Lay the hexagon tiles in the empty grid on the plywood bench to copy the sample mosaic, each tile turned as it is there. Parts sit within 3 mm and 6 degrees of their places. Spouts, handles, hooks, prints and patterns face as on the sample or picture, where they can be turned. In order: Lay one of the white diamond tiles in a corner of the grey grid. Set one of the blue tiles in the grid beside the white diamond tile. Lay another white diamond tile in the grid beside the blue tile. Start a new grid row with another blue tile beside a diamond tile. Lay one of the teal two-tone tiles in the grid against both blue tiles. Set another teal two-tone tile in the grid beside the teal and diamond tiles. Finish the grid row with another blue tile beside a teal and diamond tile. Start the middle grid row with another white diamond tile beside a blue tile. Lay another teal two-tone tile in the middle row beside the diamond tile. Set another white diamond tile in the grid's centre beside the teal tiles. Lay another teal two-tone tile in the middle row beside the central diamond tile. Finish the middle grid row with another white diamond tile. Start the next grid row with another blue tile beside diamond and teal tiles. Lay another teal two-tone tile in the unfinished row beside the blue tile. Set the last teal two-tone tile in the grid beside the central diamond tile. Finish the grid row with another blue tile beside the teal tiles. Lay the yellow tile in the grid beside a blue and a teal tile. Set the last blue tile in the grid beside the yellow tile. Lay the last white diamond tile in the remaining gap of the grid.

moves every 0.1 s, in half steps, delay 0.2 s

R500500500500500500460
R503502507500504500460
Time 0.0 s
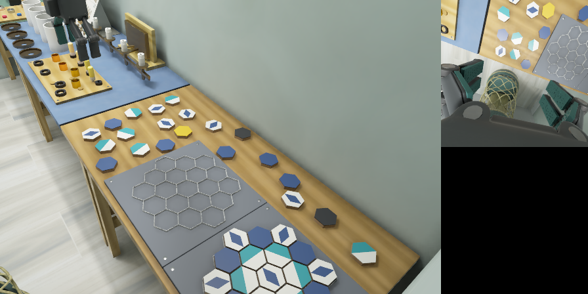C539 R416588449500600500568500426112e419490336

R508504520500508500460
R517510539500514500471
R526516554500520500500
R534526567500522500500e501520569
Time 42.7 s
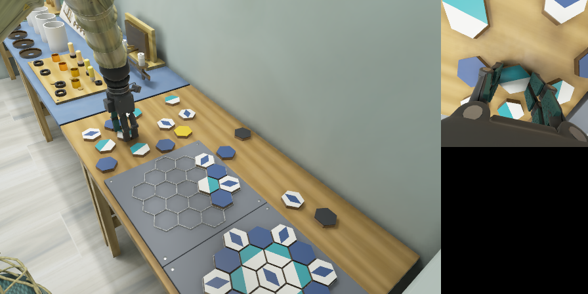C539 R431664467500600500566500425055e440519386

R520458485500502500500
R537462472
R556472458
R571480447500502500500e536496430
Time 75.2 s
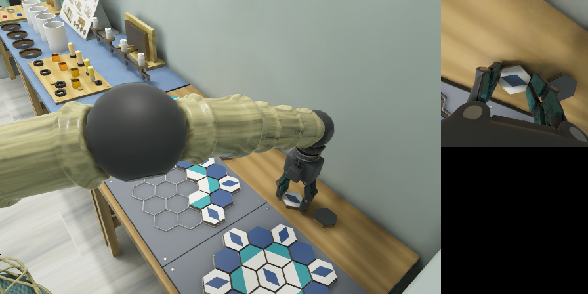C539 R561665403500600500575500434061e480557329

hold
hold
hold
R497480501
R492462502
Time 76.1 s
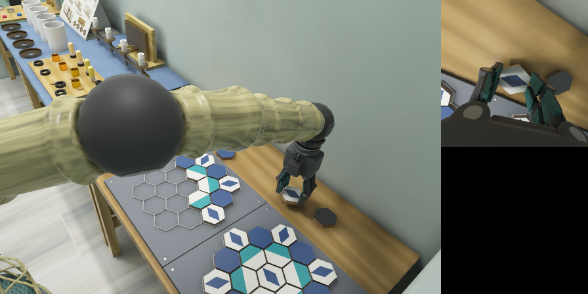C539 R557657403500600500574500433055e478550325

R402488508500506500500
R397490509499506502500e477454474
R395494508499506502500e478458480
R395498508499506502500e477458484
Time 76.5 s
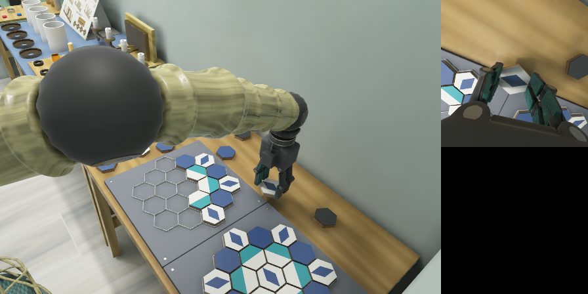C539 R538654404501600500571500429055e473539318

R394496509499506502500e476458489
R392496508499506502500e476458493
R393498507500506500500e476458500
R396502506500508500500e477462506
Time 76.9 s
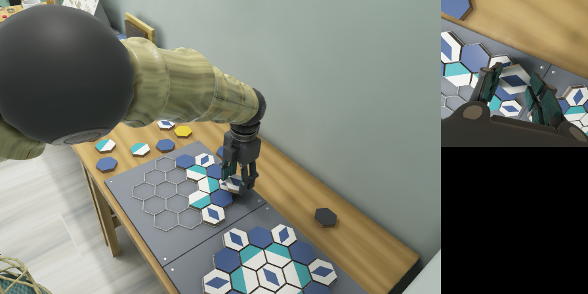C539 R515653406501600500567500426055e467529316

R408506507499506502500
R423510505501506503500
R446512504501506503500
R466510503
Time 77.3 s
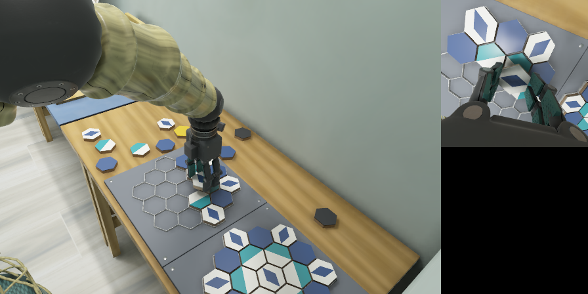C539 R493654407501600500563499423055e462521318

R483506503
hold
hold
hold
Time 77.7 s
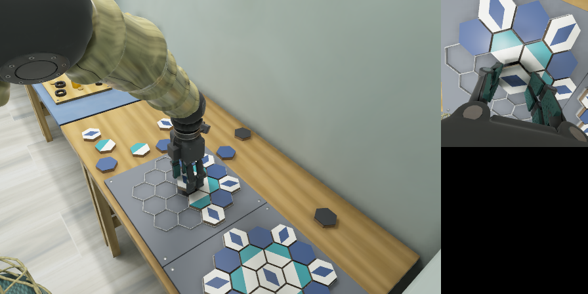C539 R487656407500600500562500421055e461520320

R500508500
R499516502
R501518503
R502512501
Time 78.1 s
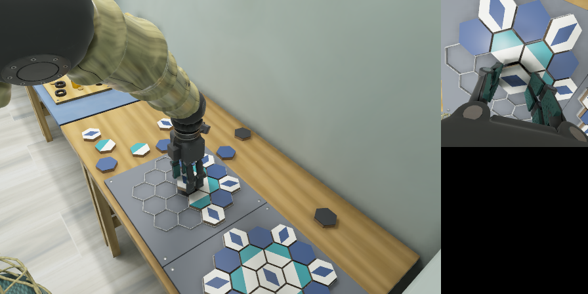C539 R487657407500600500562500421055e462521320

R500508500
R498504499498502499509
hold
R499500502500500500500
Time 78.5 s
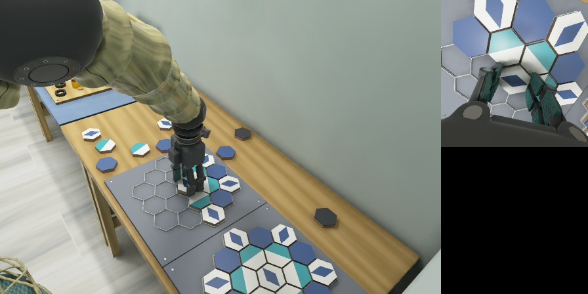C539 R487660408500600500562500421055e462522322

hold
hold
hold
hold
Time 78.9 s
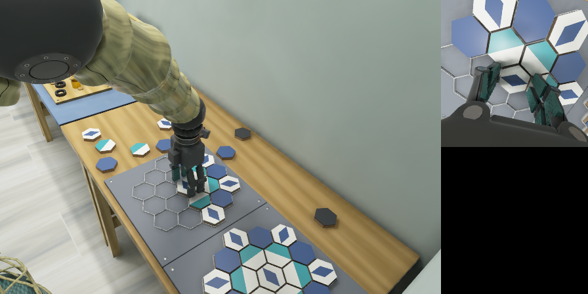C539 R487660408500600500561500421064e462522322

R499486502e498498489
R498474506e495494487
R492470522e494490505
R489474544e493490527
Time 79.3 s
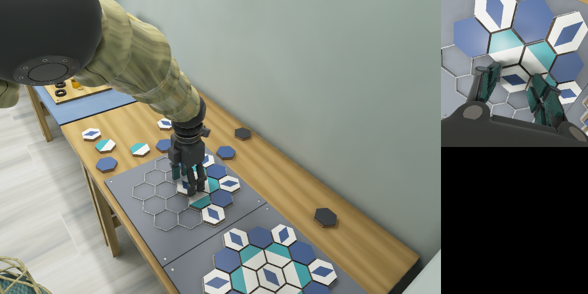C539 R487658408500600500561500421064e462521321

R486482566e495494550
R482488582e496500565
R480492593e497504578
R478494599e496506583
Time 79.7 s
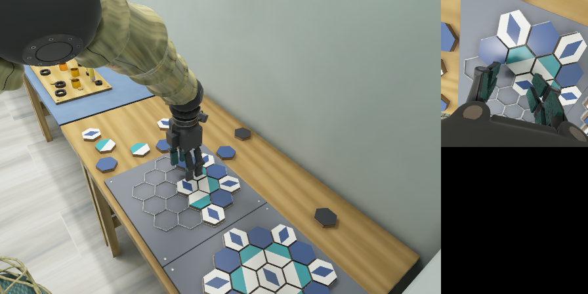C539 R484653421500600499561499421064e461520331

R476498602e495510584
R477500603503498499500
R478502602
R478500602e488520581
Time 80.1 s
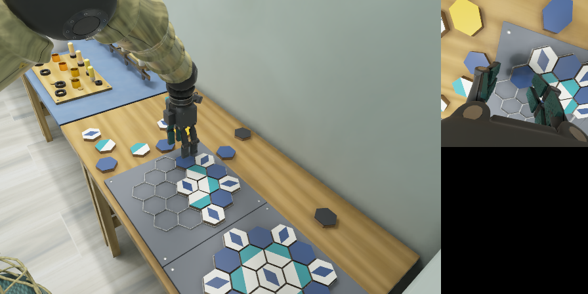C539 R479653444500600499562499421064e460522350

R478500602e489524580
R477500601e487526579
R478500599
R480500600
